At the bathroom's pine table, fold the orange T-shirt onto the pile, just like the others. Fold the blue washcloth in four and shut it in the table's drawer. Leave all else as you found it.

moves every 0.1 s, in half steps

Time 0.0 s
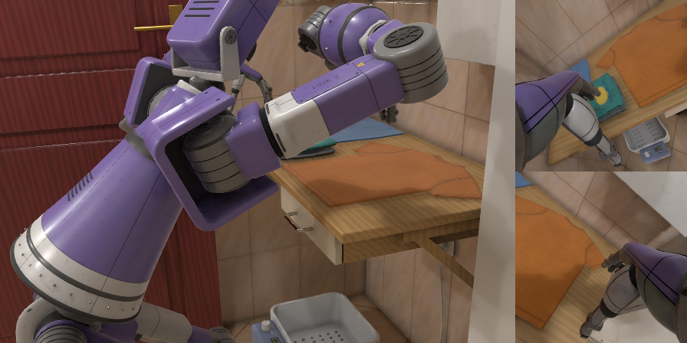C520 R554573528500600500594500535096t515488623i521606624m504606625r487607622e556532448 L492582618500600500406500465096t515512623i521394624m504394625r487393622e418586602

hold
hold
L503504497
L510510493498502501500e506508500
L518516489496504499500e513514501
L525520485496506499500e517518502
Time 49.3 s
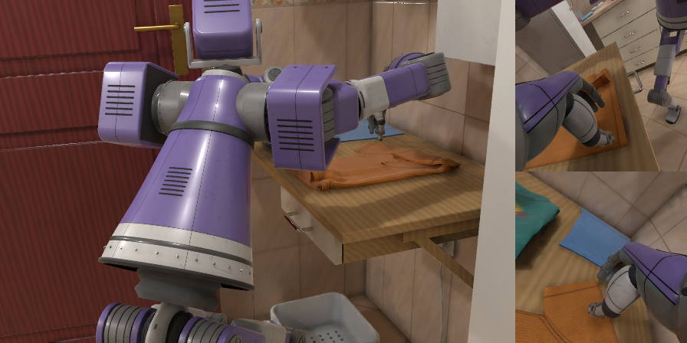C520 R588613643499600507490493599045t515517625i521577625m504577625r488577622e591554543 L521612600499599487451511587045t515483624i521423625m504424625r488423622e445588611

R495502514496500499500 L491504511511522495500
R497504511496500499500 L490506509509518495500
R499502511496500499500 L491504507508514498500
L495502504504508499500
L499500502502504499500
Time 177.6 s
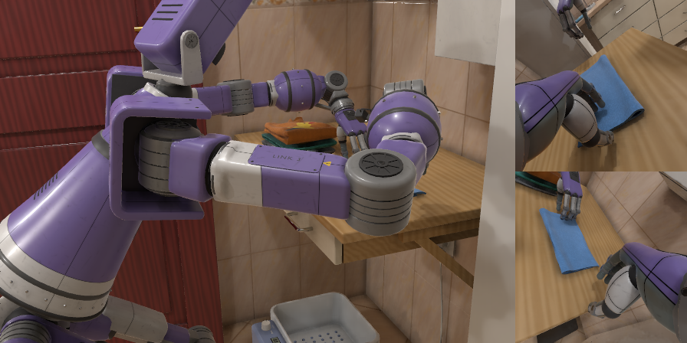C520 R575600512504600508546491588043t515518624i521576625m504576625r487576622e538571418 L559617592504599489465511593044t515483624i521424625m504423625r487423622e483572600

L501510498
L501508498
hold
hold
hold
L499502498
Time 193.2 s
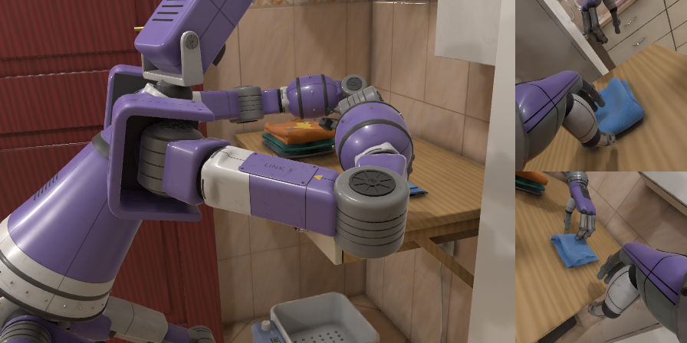C520 R562600505510599513562483576043t515518624i521576625m504576625r487576622e533573407 L570613563507598481466520592047t515484624i521423625m504422625r488422622e489576595

L501512498
L501516498
L501518498
L501518498
L499514498
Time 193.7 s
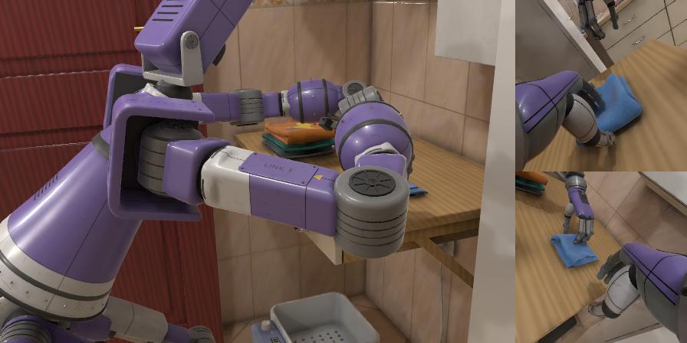C520 R562600505510599513562483576043t515518624i521576625m504576625r487576622e533573407 L571617562507598481466520592047t515484624i521423625m504422625r488422622e490578594

L500508500
hold
hold
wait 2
L500504500
L499506498
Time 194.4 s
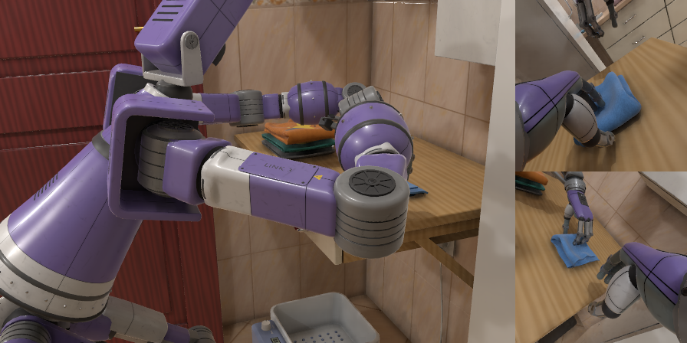C520 R562600505510599513562483576043t515518624i521576625m504576625r487576622e533573407 L571619562507598481466520592047t515484624i521423625m504422625r488422622e490579594

L499506498
L501504498i500499500
L502506499m501499500
hold
L500504500i499499500
hold
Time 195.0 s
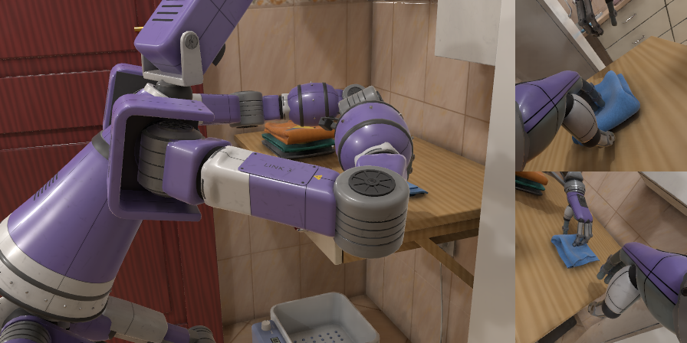C520 R562599505510599513562483576043t515518624i521576625m504576625r487576622e533573407 L571620562507598481466521592047t515484624i521422625m504422625r488422622e490579594

hold
L499506498t500498500i500501500m499500500r500505500
L501506498t500491499i500505500m500502500
L501504496t501485498i500508499m500504499r500505500
L501504496t502478496i500512498m500506499r500503500
L501504498t502480495i500513498m500507499r500504500
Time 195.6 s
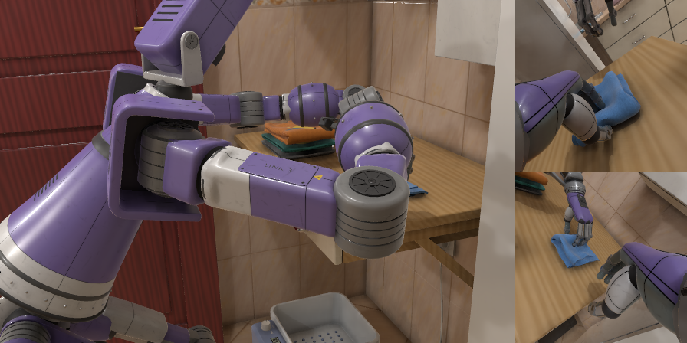C520 R562600505510599513562483576043t515518624i521576625m504576625r487576622e533573406 L571620561507598481466521592029t516471623i521428625m504426624r488427622e490579593

L501504498t501486496i500511498m500507499r500505500
L501504498t500491497i500510498m500507499r500506500
L501504498500500500500t500495499m500506500r500506500
L501506498t500493498i500509498m500506499
L501506498t500492498r500504500
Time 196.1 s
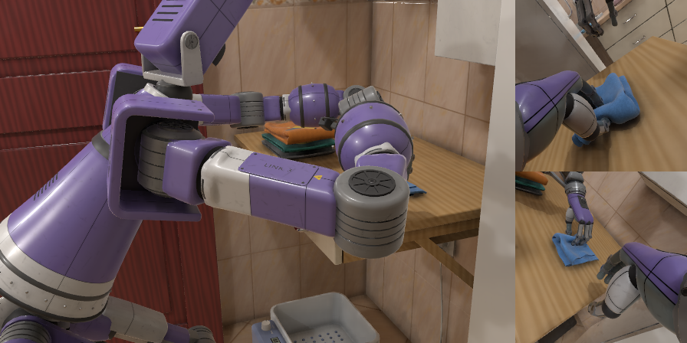C520 R562599505510599513562483576043t515518624i521576625m504576625r487576622e533573407 L571620560507598480466521592013t517462621i521435624m504433624r488434622e490580593

L501506498t500490497i500509498m500505499
L501504498i500509498r500503500
L501506496t500490497i500510498m500505500
L501506496t500489496m500505499r500503500
L501506496t500488496i499510497m500505499r500503500
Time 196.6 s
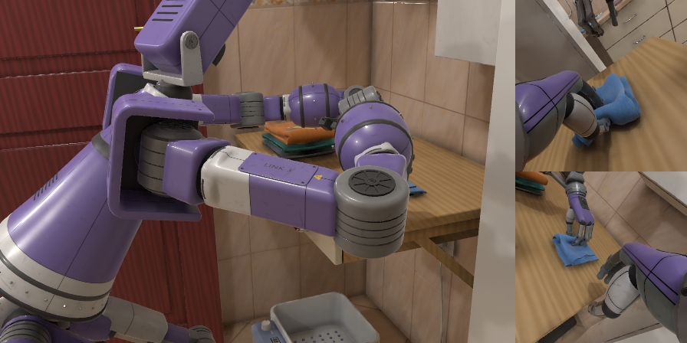C520 R562599505510599513562483576043t515518624i521576625m504576625r487576622e533573407 L572620560508598480466521592011t517462621i521437624m504436624r488437622e490580593

Li499511497m500505498r500503500
L501506496t500487496
L503506495m501505499
hold
L501506496t500486495i500511497m501505499r500502500
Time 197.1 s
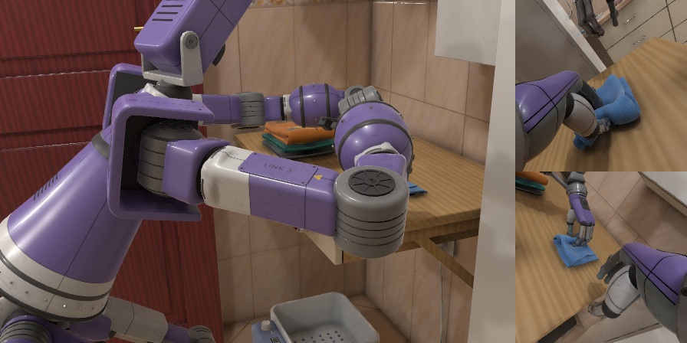C520 R562599505510599513562483576043t515518624i521576625m504576625r487576622e533573407 L572620559508598480466521592010t517462622i520437625m504437624r488440622e491580593

L501506496i500512497m500505499
L501506496
Lt500485494i500512496m500506498r500501500
L501506498t500484494i500512496r500502500
hold
hold
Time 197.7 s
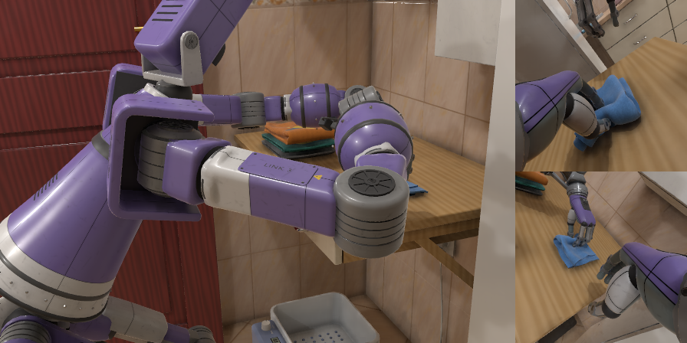C520 R562599505510599513562483576043t515518624i521576625m504576625r487576622e533573407 L572619558508598480466521592009t518462622i521438625m504438624r488442622e491580592

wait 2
L500500500500500500500
L500496500498500499500
L500490500496500499500
L500484500496500499500i499512496m500506498r500501499
L500478500493500498500
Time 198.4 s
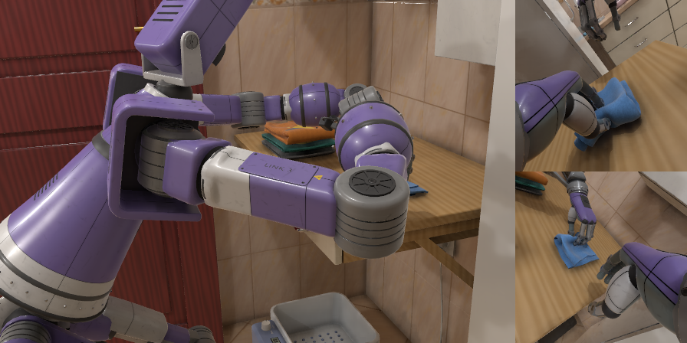C520 R562600505510599513562483576043t515518624i521576625m504576625r487576622e533573406 L572617558508597478466523591009t518462622i521438625m504438625r488442622e490579593

L500476500493500498500
L500476500493500498500t500484494i500513496
L500478500493500496500
L499478498491500496500r500501500
L499480498493500498500
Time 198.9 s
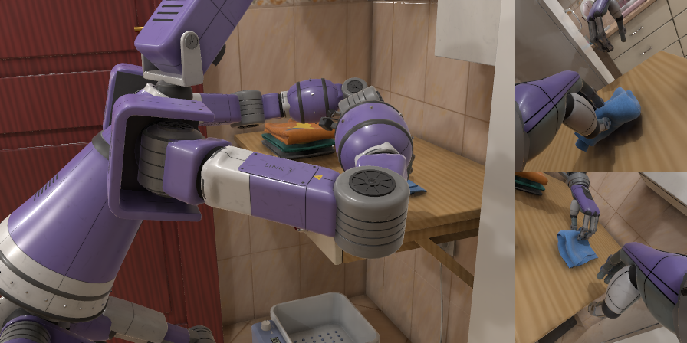C520 R562599505510599513562483576043t515518624i521576625m504576625r487576622e533573407 L572611558511595471467531589008t518461622i521438625m504438625r487442622e490579594

L500484500494500500500m501507498
L500486500496500499500
L499492498498500499500
Li499514495r500502500
hold
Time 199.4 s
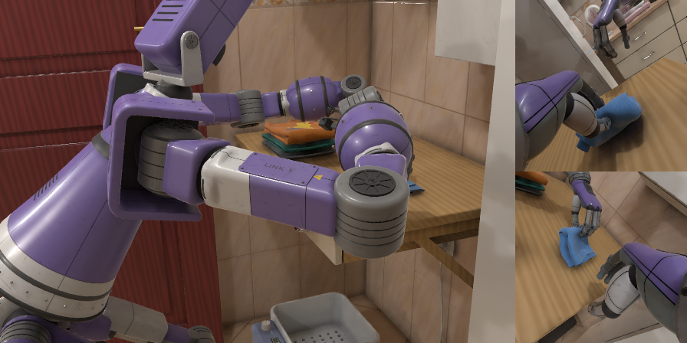C520 R562600505510599513562483576043t515518624i521576625m504576625r487576622e533573407 L572608557512594468467534588008t518461622i521438625m504439625r487443622e489579594

hold
hold
L498494501498500499500t499484493
L498484501495500497500
L499476502493500498500
L497472503491500496500t499484494
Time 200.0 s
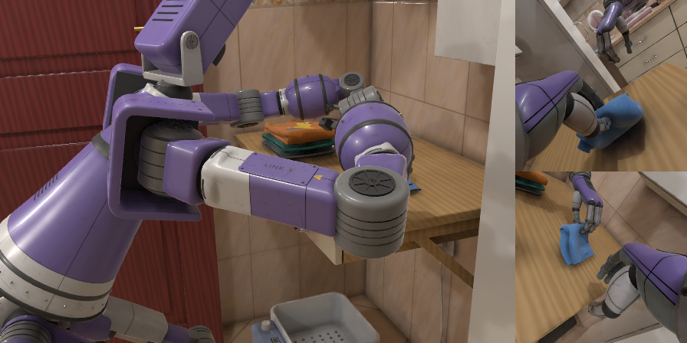C520 R562600505510599513562483576043t515518624i521576625m504576625r487576622e533573407 L572604558513593465468537587008t518461622i521438625m504439625r487444622e489578594

L496470501489500497500
L496468499489500497500e490492507
L494466502489500497500
L493464504490500494500m500507497
L491466507491500496500
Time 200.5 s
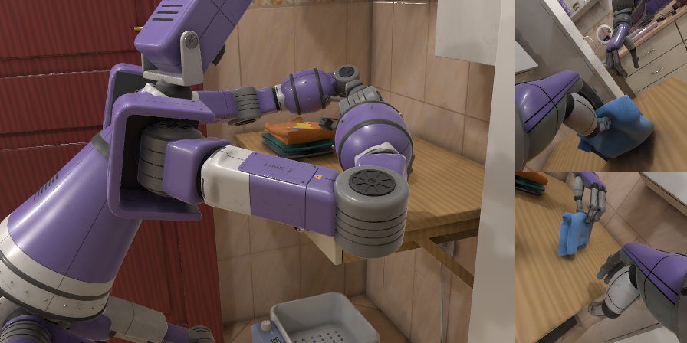C520 R562600505510599513562483576043t515518624i521576625m504576625r487576622e533573407 L570595558517588456469547583007t518460622i521438625m504439626r487444622e487577596

L492468508491500496500
L491470507491500498500
L491474507493500498500
L491476507495500497500
L493480506495500497500
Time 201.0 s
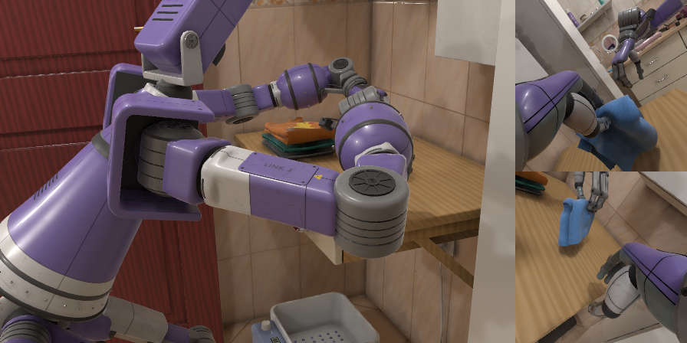C520 R562600505510599513562483576043t515518624i521576625m504576625r487576622e533573407 L568588559519585451470552580007t518460622i521437626m504439626r487444622e485576598

hold
hold
hold
hold
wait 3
B496502498
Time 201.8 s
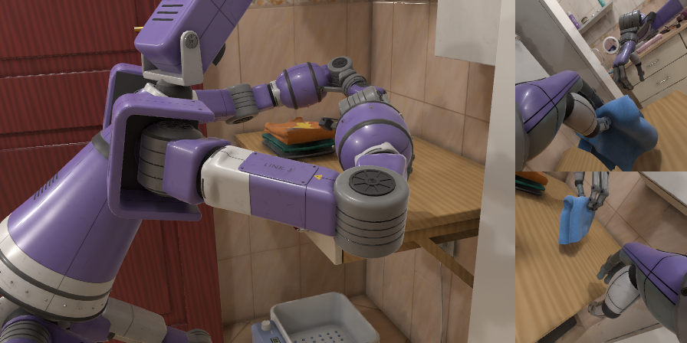C520 R562600505510599513562483576043t515518624i521576625m504576625r487576622e533573407 L568587560519585450470553579007t518460622i521437626m504439626r487444622e485576598

B485507494
B471513489
R494496502499500498500 B458518485
B450522482
B447523481
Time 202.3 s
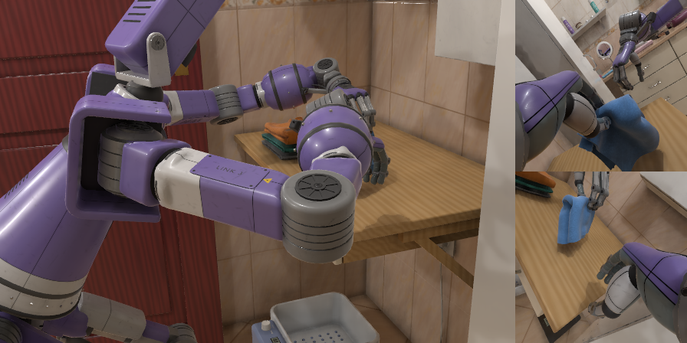C520 R546600502511599513566483574043t515518624i521576625m504576625r487576622e512573405 L554587556516585450474553581007t518460622i521437626m504439626r487444622e472576599

L498498501 B451522482
B457519484
B469514489
B484507494
R504502499
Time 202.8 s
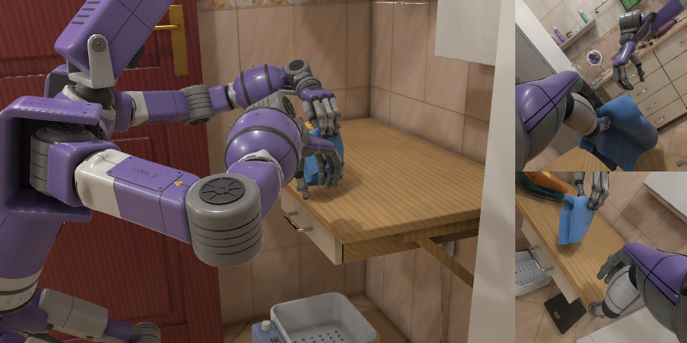C520 R524599500512599512569483570043t515518624i521576625m504576625r487576622e487573404 L535587554515585449478553582007t519460622i521437626m504439626r487444622e456576600

hold
hold
hold
hold
hold
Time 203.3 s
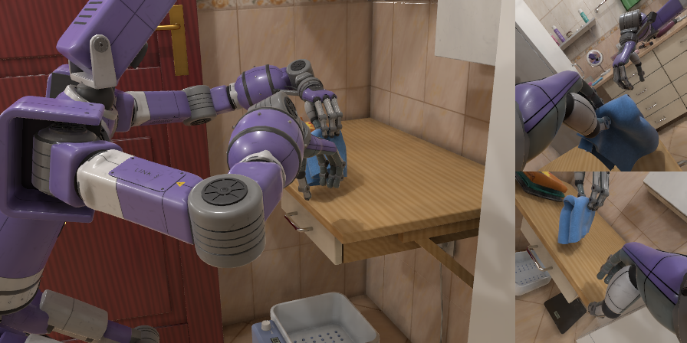C520 R526599499512599512569483570043t515518624i521576625m504576625r487576622e487573404 L536587553514585449478553582007t519460622i521437626m504439626r487444622e457576600

hold
hold
hold
hold
hold
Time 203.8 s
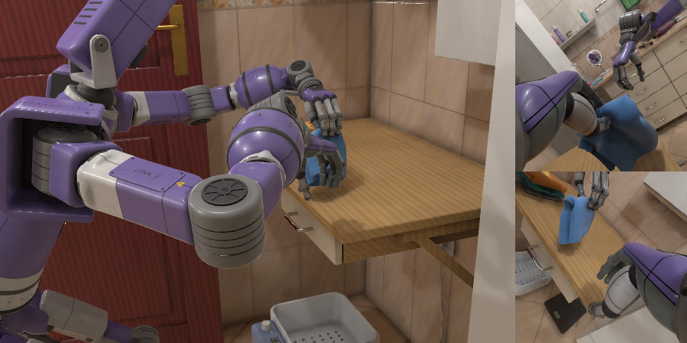C520 R526599499512599512569483570043t515518624i521576625m504576625r487576622e487573404 L536587553514585449478553582007t519460622i521437626m504439626r487444622e457576600

hold
hold
hold
hold
hold
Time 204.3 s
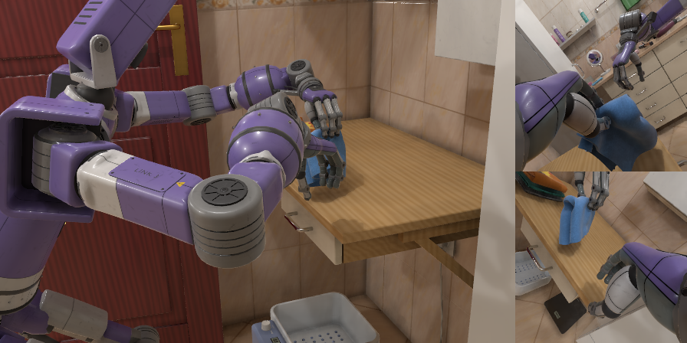C520 R526599499512599512569483570043t515518624i521576625m504576625r487576622e487573404 L536587553514585449478553582007t519460622i521437626m504439626r487444622e457576600

hold
hold
hold
hold
hold
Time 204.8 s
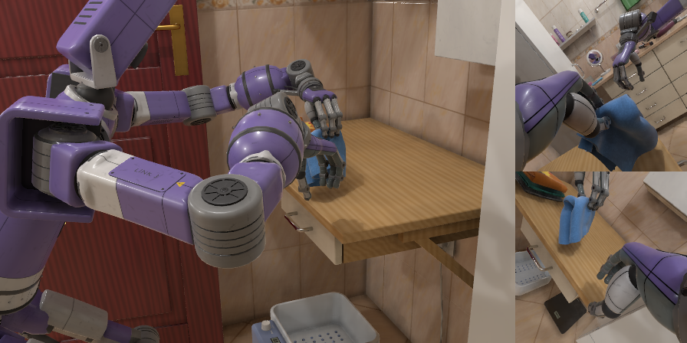C520 R526599499512599512569483570043t515518624i521576625m504576625r487576622e487573404 L536587553514585449478553582007t519460622i521437626m504439626r487444622e457576600

hold
hold
hold
hold
hold
hold
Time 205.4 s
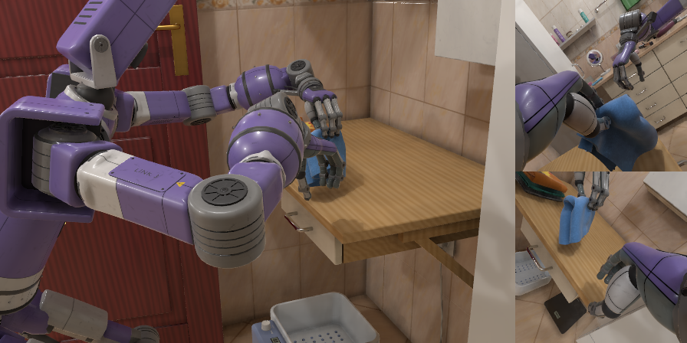C520 R526599499512599512569483570043t515518624i521576625m504576625r487576622e487573404 L536587553514585449478553582007t519460622i521437626m504439626r487444622e457576600

R494506508503502497500t500501500i500499500m500499500
R486514518506506492500t500502500i500498500m500497500r500498500
R482520524508508490500t500506500m500498500
R481522528509508487500t500502500m500498500r500497500
R477524531511510487500t500502500i500499500
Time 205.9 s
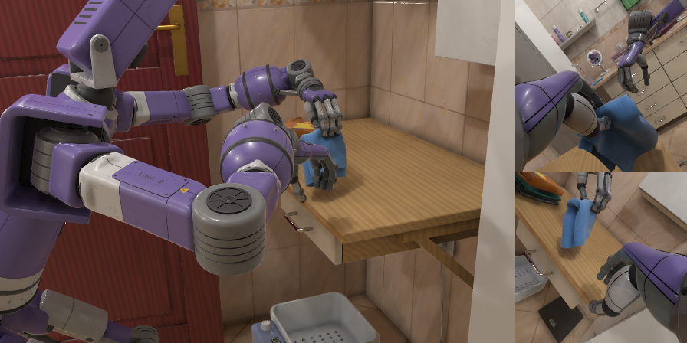C520 R523603504519597516571475566037t515522624i521574625m504574625r487574622e488577406 L536587553514585449478553582007t519460622i521437626m504439626r487444622e457576600

R476528532511510487500t500508498i500494499m500496499r500497500
R473530537512512484500t500502500i500496500m500497500
R471530539512512482500t500505500r500497500
R469532540514512482500t500497501
R470534542514514482500t500502500i500499500m500499500e499560548
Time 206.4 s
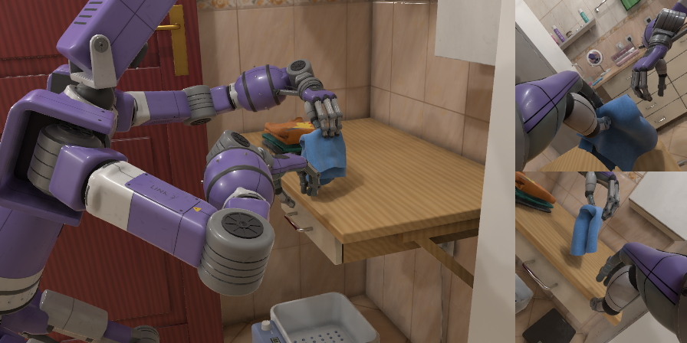C520 R516610514535591524572458554029t515526624i521570625m504570625r487570622e488590414 L536587553514585449478553582007t519460622i521437626m504439626r487444622e457576600

R469536544516516481500t501510498i500493499m500496499e495562555
R467536546515516479500t500501500i500499500m500499500
R469538546515514479500t500507499i500496500m500497500
R474538547514514477500t499494502i500503501m500501501
R480538547513514478500t500495501e478556562
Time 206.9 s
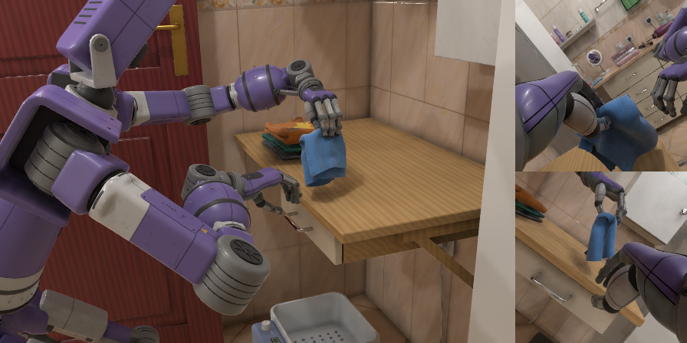C520 R509620526554579529569438537021t515531623i521566625m504568625r487569622e484608430 L536587553514585449478553582007t519460622i521437626m504439626r487444622e457576599

R485540550510514476500t500494501e478548564
R489540549510512476500e475542561
R490540546510512476500e473538559
R489538544508512477500
R489536544509510479500
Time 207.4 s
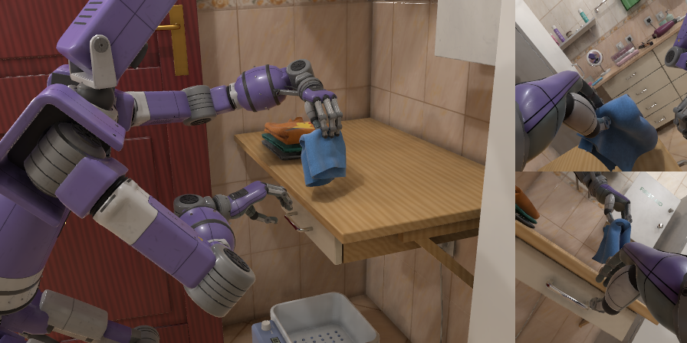C520 R507630539573562528558422523029t515525624i521568626m504569626r487569622e478619446 L536587553514585449478553582007t519460622i521437626m504439626r487444622e457576600

R490534540509510481500
R493532535508510483500
R504528530505506488500
R515524523504504493500
R523522514e501496518
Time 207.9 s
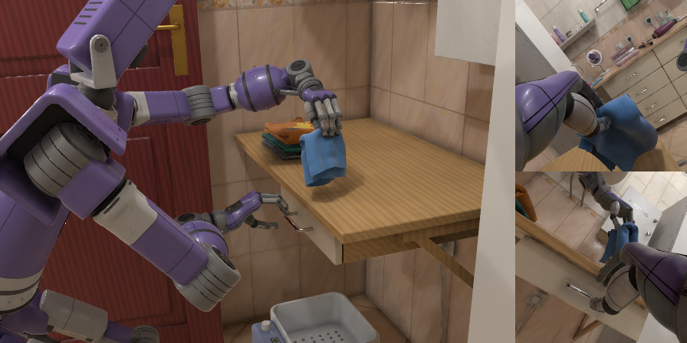C520 R507637548582550526548414515029t515525624i521568626m504569626r487569622e471624458 L536587553514585449478553582007t519460622i521437626m504439626r487444622e457576600

R525518510499500498500
R518510505
hold
hold
hold
Rm500499500r500499500
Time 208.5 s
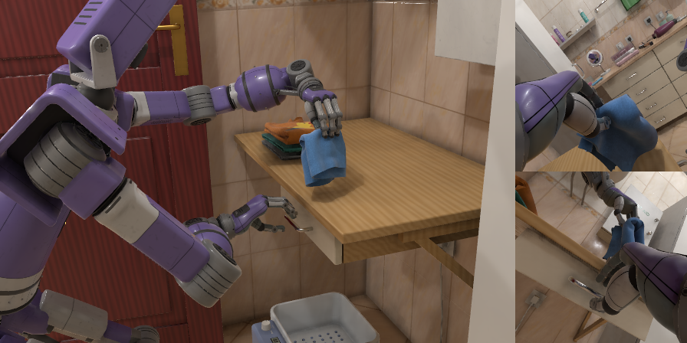C520 R511639549583550526547413515029t515525624i521568626m504569626r487569622e472623459 L536587553514585449478553582007t519460622i521437626m504439626r487444622e457576600

R505502503
R509504504t500501500i500499500
R511504503
R511504503
R509504504m500499500r500499500
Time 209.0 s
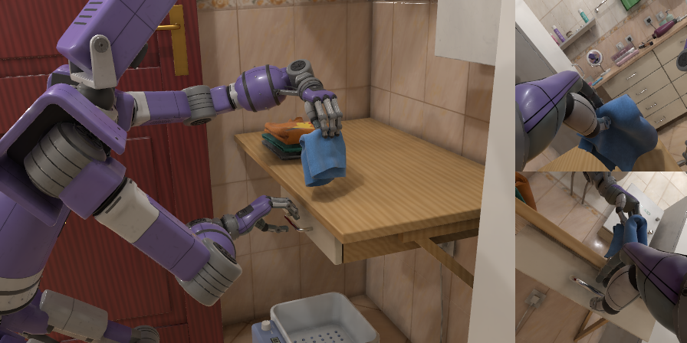C520 R513640550583550526547413515027t515526624i521568626m504568626r488568622e472623460 L536587553514585449478553582007t519460622i521437626m504439626r487444622e457576600

R509504504
R511506503501500502500
R511506503
R509504502
R509504502
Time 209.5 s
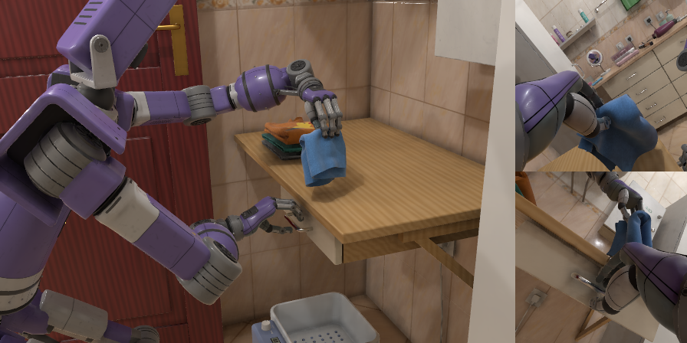C520 R516642550582550526548414515026t515526624i521568626m504567626r488568622e473622461 L536587553514585449478553582007t519460622i521437626m504439626r487444622e457576600

R507502502
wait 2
R500500500
Rt500502500i500498500m500498500r500498500
Rt500505500i500494500m500494500r500494500
Rt500505500
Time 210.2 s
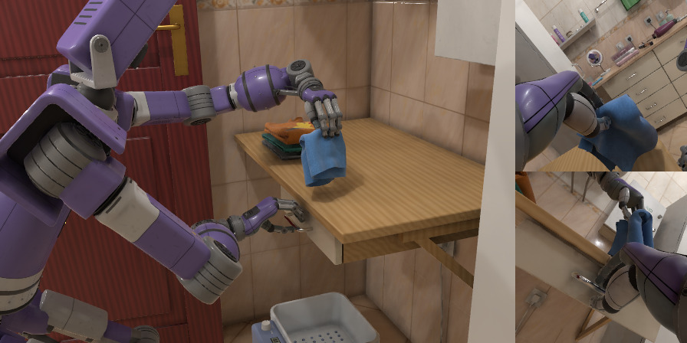C520 R516642551582550526548414515020t515529625i521564626m504564626r488564622e473622461 L536587553514585449478553582007t519460622i521437626m504439626r487444622e457576600

Rt500505500i500494500m500494500r500494500
Rt500505500i500494500m500494500r500494500
Rt500505500i500494500m500494500r500494500
Rt500505500i500494500m500494500r500494500
Rt500505500i500494500m500494500r500494500
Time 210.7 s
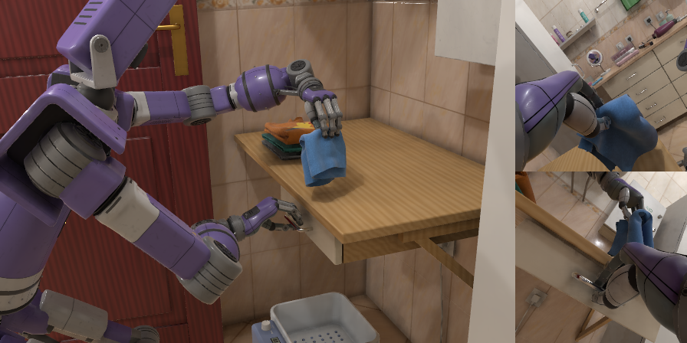C520 R516642551582550526548414515005t515535625i521555626m504555626r487555622e473622461 L536587553514585449478553582007t519460622i521437626m504439626r487444622e457576600

Rt500501499m500499499r500494500
R500500500t501510496i499494497m500498498r500495499
Rt502520492i499490495m501496497r501495498
Rt503528488i499487493m501493497r501493497
Rt502525489
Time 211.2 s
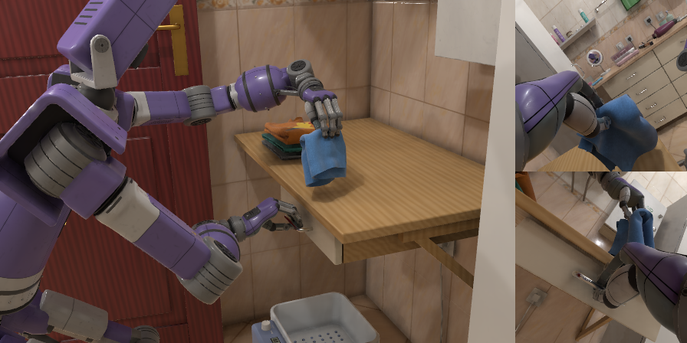C520 R517642551582551526548414515000t516539623i521550624m505550624r487552622e473622461 L536587553514585449478553582007t519460622i521437626m504439626r487444622e457576600

Rt502524489i499488494
hold
Rr501494497
hold
Rr502493497
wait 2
R494494500
R491494498
R486494495
R484494496
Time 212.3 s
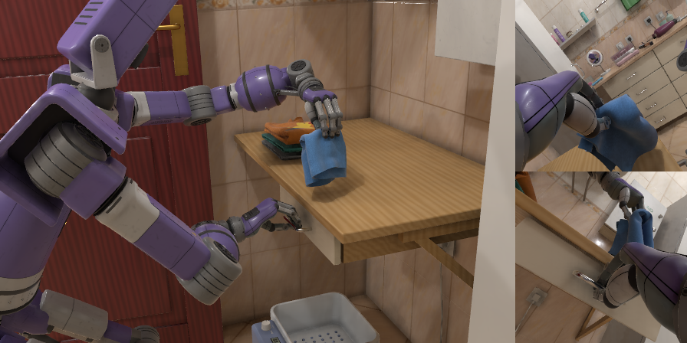C520 R516643550582551526548414515000t516540623i521551624m505550624r488551622e472623461 L536587553514585449478553582007t519460622i521437626m504439626r487444622e457576600

R484494496
R484494496
R484494496
R484494496i499489495m500495497
hold
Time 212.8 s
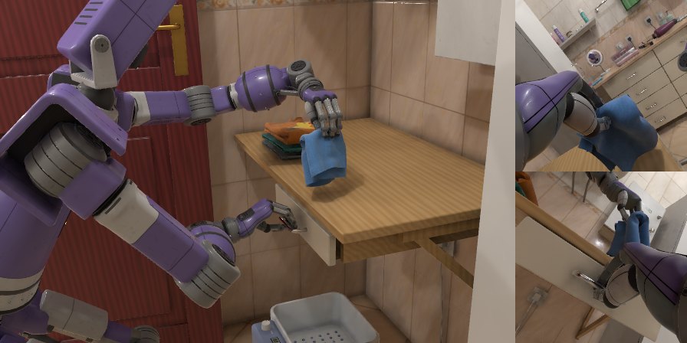C520 R513643550582551526548414515000t516540623i521551624m505550624r488551622e471624460 L536587553514585449478553582007t519460622i521437626m504439626r487444622e457576600

hold
hold
R493494498t503524489i500488494m500496498r500495498
R482494495
R471494492
R464494489
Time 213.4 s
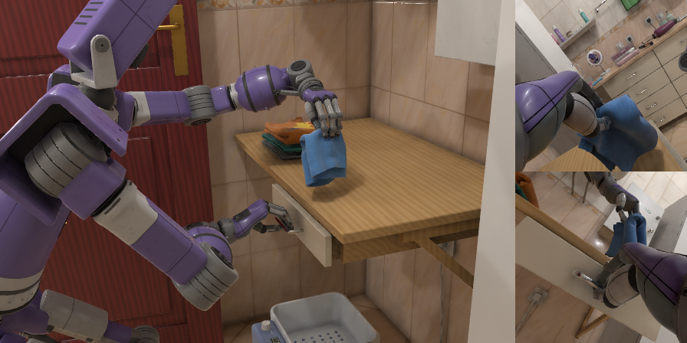C520 R510643549582551526548414515000t516540623i522550624m504550624r487551623e470625459 L536587553514585449478553582007t519460622i521437626m504439626r487444622e457576600

R461494488
R457496487
R455496488
R453494486
R450494485
